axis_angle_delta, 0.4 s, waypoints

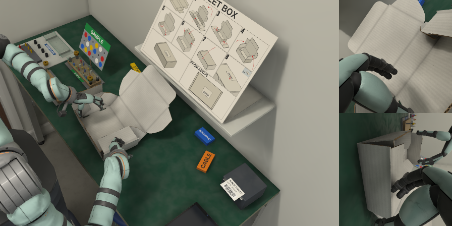R 432 -100 72, 69 9 -72, -2 99 10, 47, tips 13 9 104, 19 69 106, 3 69 105. L 417 116 104, 14 1 -99, -96 26 -14, 74, tips 13 3 105, 18 -83 105, 3 -85 105. Base. Camera 11 -763 1216, 45 47 -76, 77 -63 6

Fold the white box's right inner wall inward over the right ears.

right position: 0.2 -0.2 -1.1; rotation: -0.81 0.12 -0.58 2.8; gripper: 3.3; thumb: 0.0 0.0 0.0; index: -0.1 -1.9 -0.6; middle: 0.0 0.0 0.0
left position: 2.5 1.3 1.0; rotation: 0.14 0.17 -0.98 17.6; gripper: 6.6; thumb: 0.0 -0.3 -0.1; index: 0.0 0.5 -0.1; middle: 0.0 0.7 0.0
base: 0.0 0.0 0.0
